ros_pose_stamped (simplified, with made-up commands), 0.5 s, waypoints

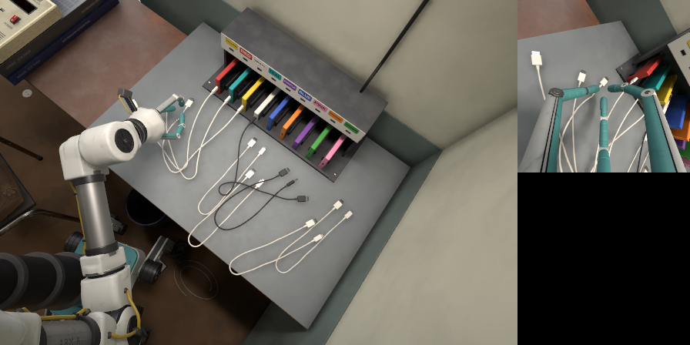R 532 -175 55, 71 -5 -70, 12 -97 19, 19, tips 0 -16 200, 14 8 199, -14 8 200. Base. Camera 180 -464 841, 32 3 -95, 33 -94 8
pose: {position: {x: 0.5320, y: -0.1746, z: 0.0553}, orientation: {x: 0.917, y: 0.094, z: 0.383, w: 0.064}}
gripper: {position: 0.0193}
thumb: {thumb_x: 0.0000, thumb_y: -0.0161, thumb_z: 0.1998}
index: {index_x: 0.0137, index_y: 0.0078, index_z: 0.1994}
middle: {middle_x: -0.0140, middle_y: 0.0083, middle_z: 0.1996}
base: {forward: 0.0000, left: 0.0000, turn_left: 0.000}

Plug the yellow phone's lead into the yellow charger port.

pose: {position: {x: 0.5447, y: -0.1762, z: 0.0523}, orientation: {x: 0.915, y: 0.109, z: 0.383, w: 0.061}}
gripper: {position: 0.0077}
thumb: {thumb_x: 0.0000, thumb_y: -0.0091, thumb_z: 0.1978}
index: {index_x: 0.0067, index_y: 0.0038, index_z: 0.1973}
middle: {middle_x: -0.0070, middle_y: 0.0043, middle_z: 0.1976}
base: {forward: -0.0001, left: 0.0000, turn_left: 0.000}
